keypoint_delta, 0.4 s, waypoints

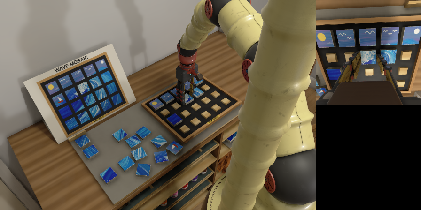R 92 889 948, 0 100 0, 78 0 62, 52. Base. Camera 940, -3 70 71, 100 5 0

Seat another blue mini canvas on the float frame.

R492467486495500497507499504 B500500500
